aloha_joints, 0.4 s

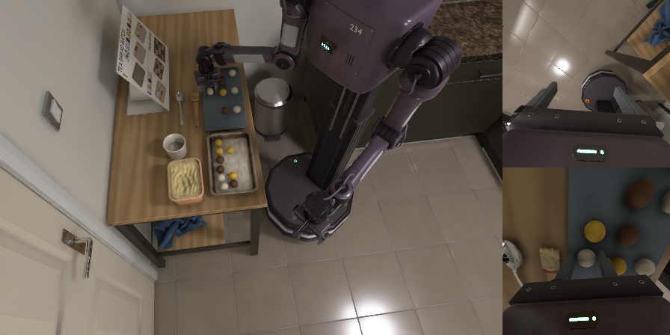R joints -4 1 62 79 -19 -77 70, 232 -544 823, 0 0 -100, -91 41 0, 44. L joints -5 -1 6 97 -18 -92 12, 423 239 911, 0 0 -100, 0 -100 0, 110. Torso joints 931. Base. Camera 824 379 2014, -33 -36 -87, -74 68 1
[-0.085, -0.016, 0.111, 1.685, -0.312, -1.602, 0.203, 1.00, -0.075, 0.016, 1.090, 1.370, -0.324, -1.338, 1.224, 0.40, 0.931, 0.000, 0.000, 0.000]

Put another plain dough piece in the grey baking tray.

[-0.085, -0.016, 0.112, 1.685, -0.312, -1.602, 0.202, 1.00, -0.075, 0.016, 1.091, 1.370, -0.325, -1.338, 1.224, 0.23, 0.931, 0.000, 0.000, 0.000]
